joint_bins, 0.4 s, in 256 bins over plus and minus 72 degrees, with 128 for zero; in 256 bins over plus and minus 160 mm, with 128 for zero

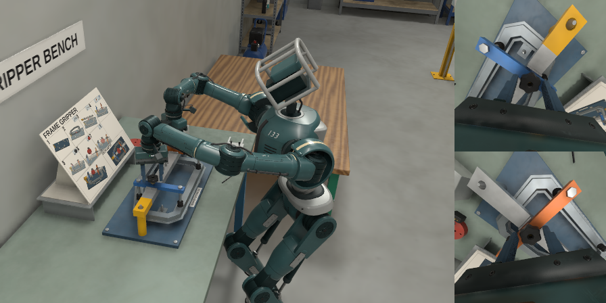R joints 104 47 -87 105 -77 101 -147, 434 -199 170, -1 0 -100, -44 90 0, 50. L joints 104 4 -93 51 -79 98 131, 566 24 170, 0 1 -100, 99 -12 0, 49. Torso joints 335. Base. Camera 779 1351 1086, -30 -80 -51, -95 32 5

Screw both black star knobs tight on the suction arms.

128 128 128 128 128 128 129 0 128 128 128 127 128 128 128 0 128 128 128 128
